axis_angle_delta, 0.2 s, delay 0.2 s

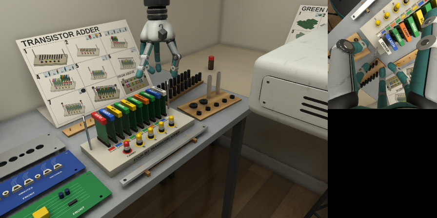R 570 10 166, -7 7 -99, 100 3 -7, 56, tips 0 -62 147, 113 -37 129, 13 18 146, -13 18 146, -43 -14 154. Base. Camera 29 490 441, 64 -58 -50, -69 -72 -4

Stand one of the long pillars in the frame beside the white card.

position: -2.4 -9.2 -0.4; rotation: -0.37 -0.42 0.83 5.4; gripper: 4.5; thumb: 0.0 1.9 0.0; index: -0.1 0.0 0.1; middle: 0.0 0.0 0.0; ring: 0.0 0.0 0.0; little: -7.0 -2.3 -2.5
base: 0.0 0.0 0.0
